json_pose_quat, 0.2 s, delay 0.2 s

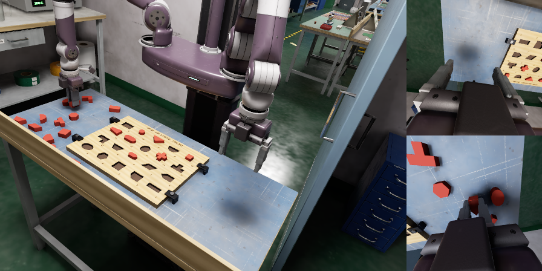R 289 -430 39, 0 -1 -100, -10 -100 1, 21. L 372 379 236, 1 0 -100, 0 -100 0, 94. Base. Camera 953 564 682, -74 -39 -55, -54 83 15
{"right": {"position": [0.289, -0.430, 0.039], "rotation": [0.004, 0.999, -0.050, 0.000], "gripper": 0.021}, "left": {"position": [0.372, 0.379, 0.236], "rotation": [0.001, -1.000, 0.000, -0.003], "gripper": 0.094}, "base": [0.000, 0.000, 0.000]}

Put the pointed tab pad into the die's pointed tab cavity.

{"right": {"position": [0.295, -0.376, 0.064], "rotation": [0.000, 0.999, 0.035, -0.003], "gripper": 0.000}, "left": {"position": [0.372, 0.380, 0.236], "rotation": [0.001, -1.000, 0.000, -0.004]}}
